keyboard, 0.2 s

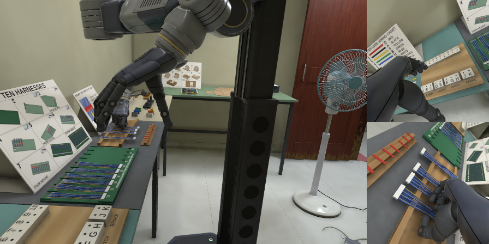R -279 406 1200, 0 100 0, 1 0 -100, 16, tips 17 25 107, 17 69 107, 7 43 74, -10 41 66, -21 39 59. L -81 136 446, 0 100 0, 98 0 19, 96, tips 15 12 123, 21 -106 124, 4 -106 125, -13 -107 122, -28 -104 102. Base. Camera 411, 1 28 96, 100 -4 0

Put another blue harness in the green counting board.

-
